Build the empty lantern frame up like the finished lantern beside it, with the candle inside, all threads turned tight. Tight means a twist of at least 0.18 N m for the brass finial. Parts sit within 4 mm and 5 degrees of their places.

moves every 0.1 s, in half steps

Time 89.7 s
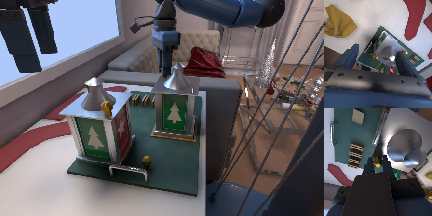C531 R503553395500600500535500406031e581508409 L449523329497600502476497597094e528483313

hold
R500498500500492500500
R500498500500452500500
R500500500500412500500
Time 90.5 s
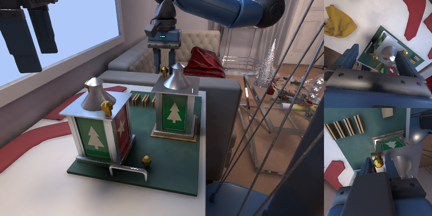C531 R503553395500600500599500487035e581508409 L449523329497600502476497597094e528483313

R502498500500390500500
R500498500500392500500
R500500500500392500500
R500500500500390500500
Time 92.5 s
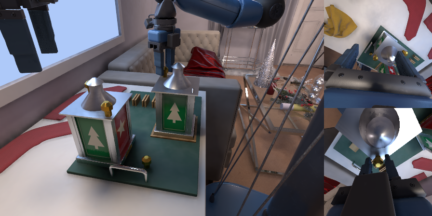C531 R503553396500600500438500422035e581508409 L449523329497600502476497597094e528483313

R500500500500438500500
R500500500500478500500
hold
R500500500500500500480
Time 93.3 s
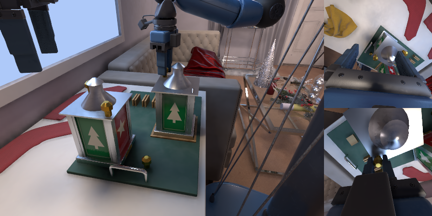C531 R503553396500600500453500412024e581508409 L449523329497600502476497597094e528483313

R500498500500544500500
R500498500500582500500
R500498500500598500500
R500498500500600500500
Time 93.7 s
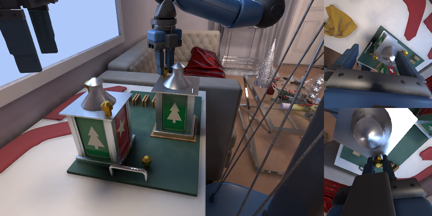C531 R503553396500600500411500454024e581508409 L449523329497600502476497597094e528483313

R500498500500600500500
R500498500500602500500
R500498500500602500500
R500498500500600500500
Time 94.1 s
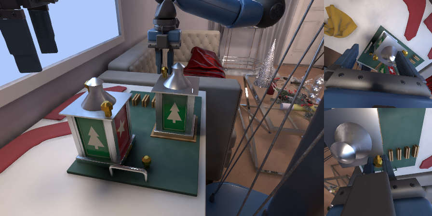C531 R503553396500600500404500530024e581508409 L449523329497600502476497597094e528483313

R500498500500600500500
R500498500500602500500
R500498500500602500500
R500498500500602500500
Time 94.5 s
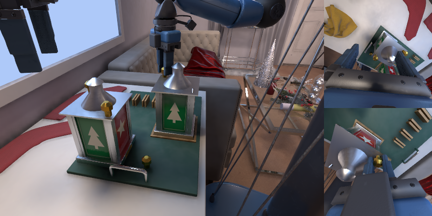C531 R504553396500600500453500588024e581508409 L449523329497600502476497597094e528483313

R500498500500602500500
R500498500500600500500
R500498500500602500500
R500498500500596500500
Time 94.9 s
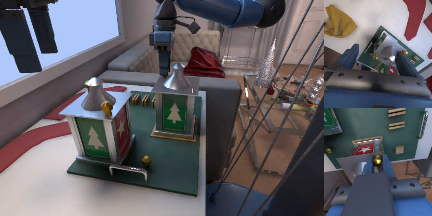C531 R503553396500600500526500597025e581508409 L449523329497600502476497597094e528483313

R500498500500560500500
R500498500500522500500
R500498500500506500500
hold
R502498500500502500511
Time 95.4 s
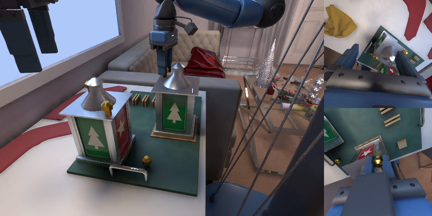C531 R503553396500600500542500591024e581508409 L449523329497600502476497597094e528483313

hold
hold
hold
hold
R500500500
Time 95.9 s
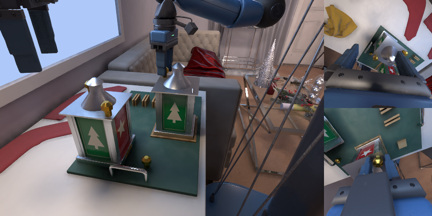C531 R503553396500600500543500590035e581508409 L449523329496600502476497597094e528483313

R500498500
R500482500
R500466500500500500506
R500462498500498500500
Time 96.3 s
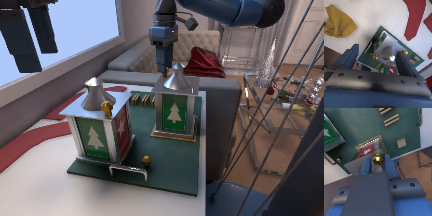C531 R503549396500600500543500590035e580508409 L449523329497600502476497597094e528483313

R498466494500494500500
R493478482502486504500
R490488469504478506500
R488494461504470508500
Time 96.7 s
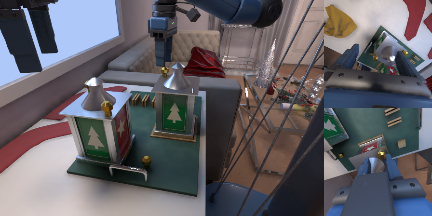C531 R502544392497600501534500594041e578508409 L449523329497600502476497597094e528483313

R485498455501464510500
R485504449502464508500
R487506445502464508500
R488510437500464508500
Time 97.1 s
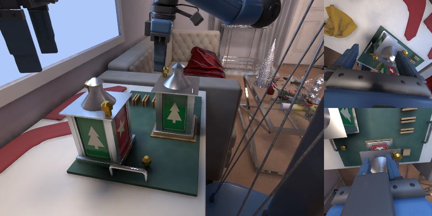C531 R499544381490600501507500600041e576508407 L449523329497600502476497597094e528483313

R490516427500462504500
R493520415500462500500
R496524406498464498500
R498532404500466496500
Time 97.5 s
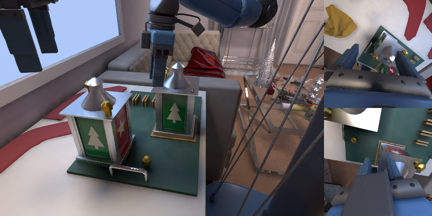C531 R497549362489599498478500598041e571507403 L449523329496600502476497597094e528483313

R500540406500466494500
R499552422500464492500
R498560440502464492500
R496566458502464494500
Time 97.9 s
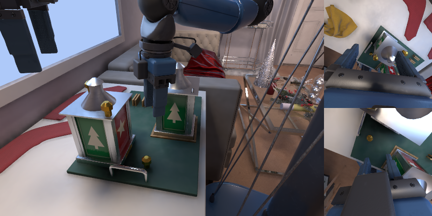C531 R496560345495600498452499588041e563505395 L449523329496600502476497597094e528483313

R496572472500464496500
R495574484502464496500
R495570490502466496500
R494560496502472498500
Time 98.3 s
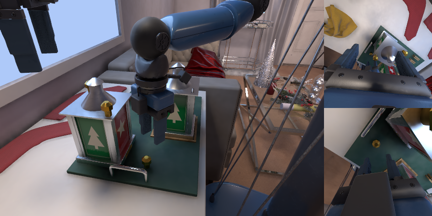C531 R495577340499600499430500572041e557502389 L449523329496600502476497597094e528483313

R496548500500478500500
R498532500500484500500
R500520502500490500500
R498510500500496500500
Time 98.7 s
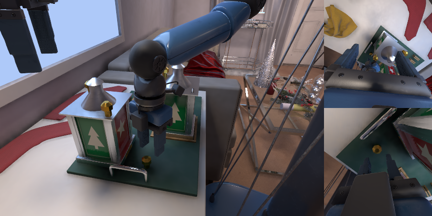C531 R495585340500600500421500562041e554501387 L449523329497600502476497597094e528483313

hold
R500498500
hold
R500502500
R496510496
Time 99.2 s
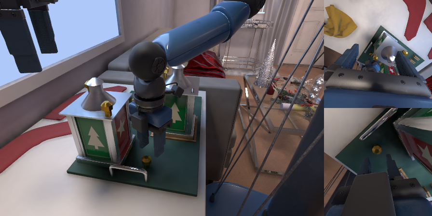C531 R494585340500600500421500562041e554501387 L449523329497600502476497597094e528483313

R492518492
R491526487
R487530485
R489526487
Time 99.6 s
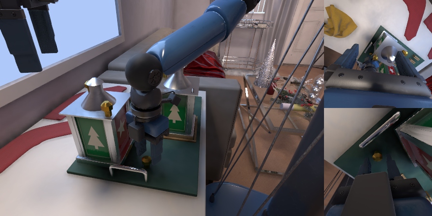C531 R492591337500600500421500562041e548497382 L449523329496600502476497597094e528483313

R494516492500500500474
R498508496
R500504498
hold
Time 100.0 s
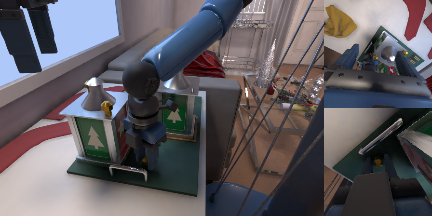C531 R491594336500600500421500562025e545495379 L449523329497600502476497597094e528483313

hold
hold
R504486506
R511468515
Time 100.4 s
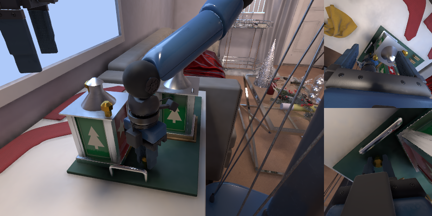C531 R492593336500600500421500562024e546496381 L449523329497600502476497597094e528483313

R521448523500496500500
R528430530500492500500
R534424532500482500500
R536424530500472500500
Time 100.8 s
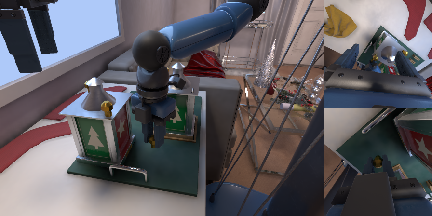C531 R497579342500600500417500556024e559503391 L449523329497600502476497597094e528483313

R535428526502466498500
R533434522502464498500
R531436518502464500500
R531436518500464500500
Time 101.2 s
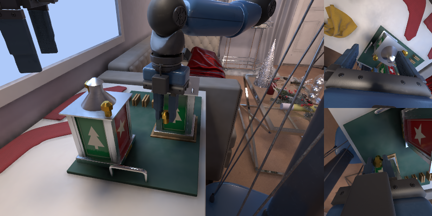C531 R505563347500600500405500532024e567506398 L449523329497600502476497597094e528483313

R531444524500464498500
R532456530500464498500
R532464532500466500500
R532470534502466500500
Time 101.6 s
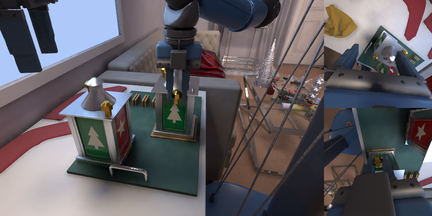C531 R512553353500600500400500506024e573507403 L449523329497600502476497597094e528483313

R532474536502464500500
R532476536500464500500
R530480534500468500500
R528486532500470500500
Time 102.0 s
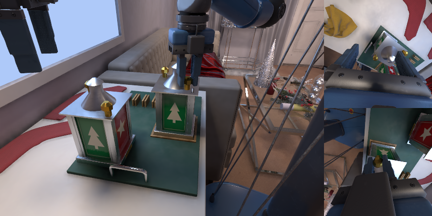C531 R519548361500600500402500479024e581508408 L449523329497600502476497597094e528483313

R524494527500474500500
R519502521500480498500
R511510513
R504516504502496500500
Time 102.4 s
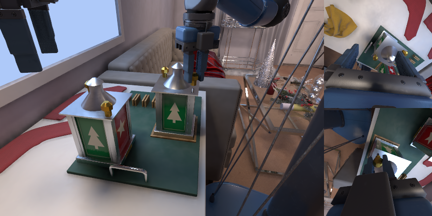C531 R523548366500600500406500465024e585508412 L449523329496600502476497597094e528483313

R500512500
hold
hold
hold
R502500502
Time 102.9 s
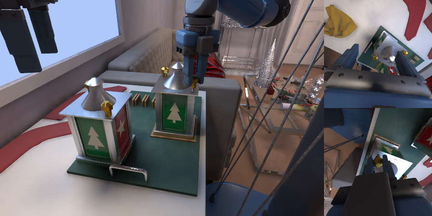C531 R523549366500600500407500464024e586508412 L449523329497600502476497597094e528483313

R502502502
R500508500
R500514500
R500514500
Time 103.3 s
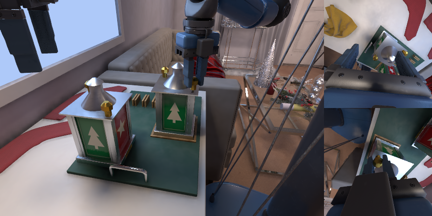C531 R523551366500600501407500464024e586508412 L449523329497600502476497597094e528483313

R500512500498506500500
R502506500498542500500
R502504500500582500500
R500504500500600500500
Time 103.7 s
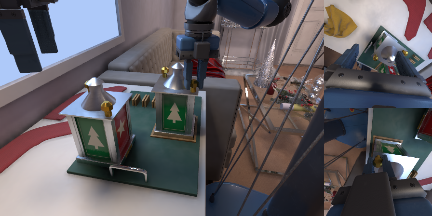C531 R523552366500600500400500495024e586508413 L449523329496600502476497597094e528483313

R500504500500602500500
R500504500500602500500
R500502500500602500500
R500502502500602500500
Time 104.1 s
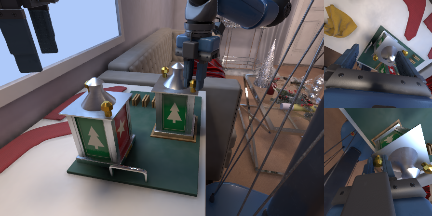C531 R523552366500600500425500566024e586508413 L449523329496600502476497597094e528483313

R500502502500604500500
R500502502500604500500
R500502502500602500500
R500502502500602500500
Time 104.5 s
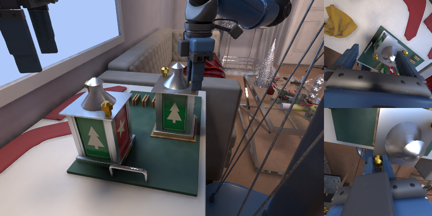C531 R523553366500600500492500600024e586508413 L449523329496600502476497597094e528483313

R500502502500604500500
R500502502500604500500
R500502502500602500500
R500502502500602500500
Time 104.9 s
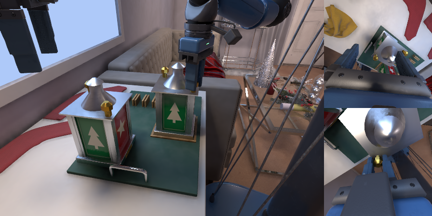C531 R523553366500600500565500576024e586508413 L449523329496600502476497597094e528483313

R500502502500602500500
R500502502500602500500
R500502504500604500500
R500502504500604500500
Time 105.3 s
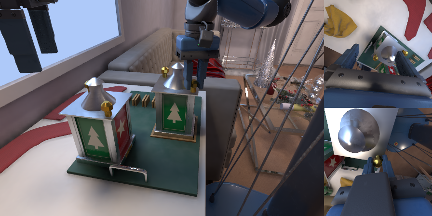C531 R523553366500600500600500509024e586508413 L449523329496600502476497597094e528483313

R500502504500602500500
R500502504500602500500
R502502502500596500500
R502502502500560500500
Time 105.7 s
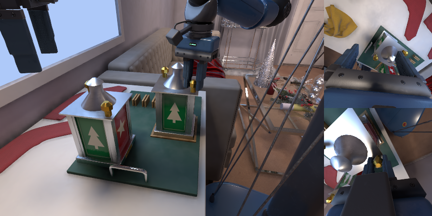C531 R523553366500600500579500439024e586508413 L449523329496600502476497597094e528483313

R502502502500522500500
hold
hold
R502502502500500500511
hold
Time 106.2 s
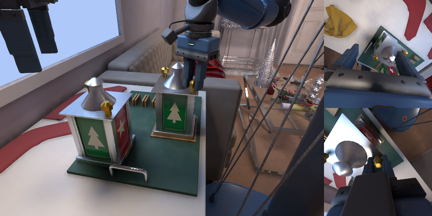C531 R523553366500600500573500431024e586508413 L449523329497600502476497597094e528483313

hold
hold
R500500502
hold
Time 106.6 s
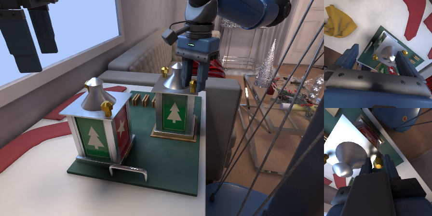C531 R523553366500600500573500431035e586508413 L449523329497600502476497597094e528483313

R500498500500492500500
R500500498500454500500
R500500498500412500500
R500500500500394500500
